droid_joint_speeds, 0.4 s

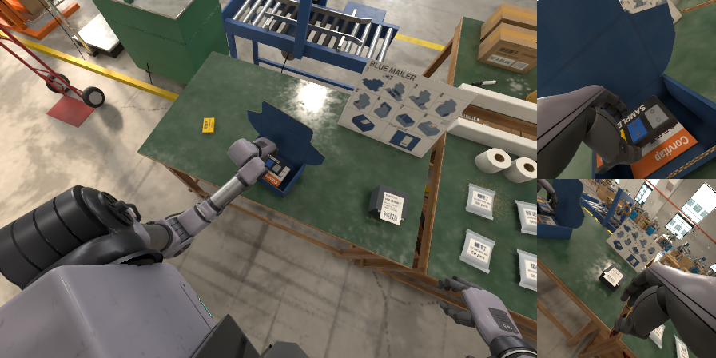R joints 2 41 122 55 -75 -11, 470 -331 1094, 7 5 -100, 82 57 8, 28, tips 15 25 125, 22 69 125, 5 68 125, -13 69 121, -33 69 109. L joints -6 8 106 0 -63 12, 457 323 931, 2 0 -100, -99 -15 -2, 50, tips 15 -12 124, 23 -77 126, 5 -78 125, -14 -78 122, -34 -75 109. Torso joints 609. Base. Camera 198 41 1696, 25 27 -93, 73 -68 0

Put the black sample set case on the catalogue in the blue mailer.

[0.00, 0.01, 0.00, 0.01, 0.00, 0.00, 0.71, 0.000, 0.000, 0.000, 0.000, 0.000, 0.000, 0.000, 0.000, 0.000, 0.000, 0.000, 0.000, 0.000, 0.000, 0.000, 0.07, -0.13, -0.52, -0.17, 0.43, 0.08, 0.63, 0.000, 0.000, 0.000, 0.000, 0.000, 0.000, 0.000, 0.000, 0.000, 0.000, 0.000, 0.000, -0.002, 0.002, 0.000, 0.000, 0.000, 0.000, 0.000]
